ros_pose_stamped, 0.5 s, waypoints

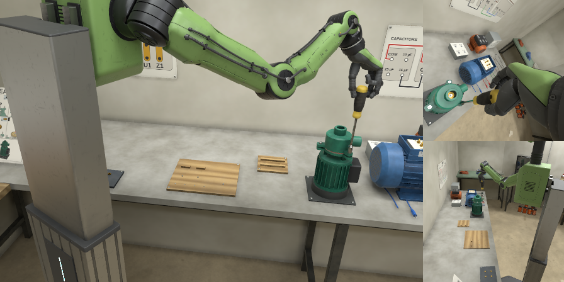R 609 -496 385, -20 -14 -97, 79 -61 -8, 41, tips 15 19 124, 24 74 126, 7 75 126, -10 40 66. Base. Camera -530 -760 767, 72 52 -46, 60 -80 2
pose: {position: {x: 0.6093, y: -0.4959, z: 0.3850}, orientation: {x: 0.890, y: 0.439, z: -0.121, w: 0.017}}
gripper: {position: 0.0411}
thumb: {thumb_x: 0.0150, thumb_y: 0.0186, thumb_z: 0.1245}
index: {index_x: 0.0241, index_y: 0.0744, index_z: 0.1258}
middle: {middle_x: 0.0066, middle_y: 0.0750, middle_z: 0.1256}
ring: {ring_x: -0.0103, ring_y: 0.0400, ring_z: 0.0659}
base: {forward: 0.0000, left: 0.0000, turn_left: 0.000}

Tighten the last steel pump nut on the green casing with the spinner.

pose: {position: {x: 0.6087, y: -0.4928, z: 0.3836}, orientation: {x: 0.718, y: 0.634, z: -0.239, w: 0.161}}
gripper: {position: 0.0416}
thumb: {thumb_x: 0.0152, thumb_y: 0.0187, thumb_z: 0.1245}
index: {index_x: 0.0241, index_y: 0.0743, index_z: 0.1258}
middle: {middle_x: 0.0066, middle_y: 0.0752, middle_z: 0.1257}
ring: {ring_x: -0.0104, ring_y: 0.0400, ring_z: 0.0660}
